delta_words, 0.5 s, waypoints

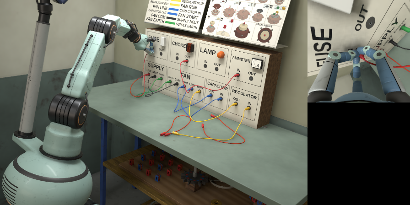R 9 396 1991, 53 54 65, -50 82 -28, 1, tips 0 -5 141, 9 -2 145, -10 -2 144. Base. Camera 630, 2 34 94, 100 -7 0

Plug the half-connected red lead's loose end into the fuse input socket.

R left 7 down 1 near 9 tipaway 0 open 28t500484506i511512502m491514503
